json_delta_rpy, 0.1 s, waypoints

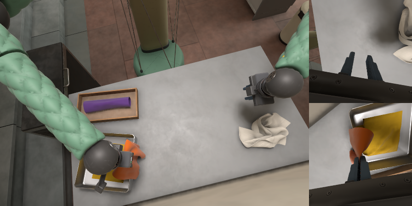R 966 -286 170, 0 0 -100, -28 -96 0, 3. L 819 263 153, -28 1 -96, 96 -10 -28, 30. Base. Camera 1028 -109 830, -36 -2 -93, 21 97 -10

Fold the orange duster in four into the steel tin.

{"right": {"position": {"x": -13.3, "y": -45.7, "z": -27.9}, "rotation": {"roll": -0.1, "pitch": 0.0, "yaw": 0.0}, "grip": 0.05}, "left": {"position": {"x": 0.4, "y": 0.5, "z": 0.2}, "rotation": {"roll": -0.1, "pitch": -0.1, "yaw": 0.0}}}
